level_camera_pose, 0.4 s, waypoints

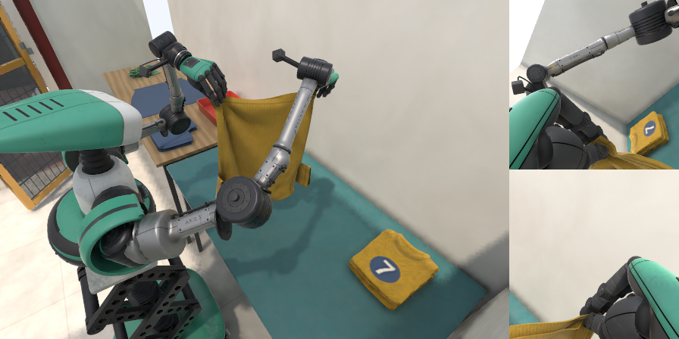R 163 367 772, -5 89 46, 54 -37 76, 0, tips 13 42 124, 21 48 125, 5 52 127, -12 47 122, -28 49 109. L -117 364 715, 51 85 -11, -57 43 70, 0, tips 15 -40 125, 22 -51 126, 6 -49 127, -12 -47 122, -28 -49 109. Base. Camera 1717, -1 66 75, 100 2 0
R541592443495589546554463576000t500500500i500500500m500500500r500500500l500500500 L471591429551585489443543570000t500500500i500500500m500500500r500500500l500500500 B500500500

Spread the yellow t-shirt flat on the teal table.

Rt508536480i498480490m500486493r500501500 Lt505461479i497521489m499513493l500499500
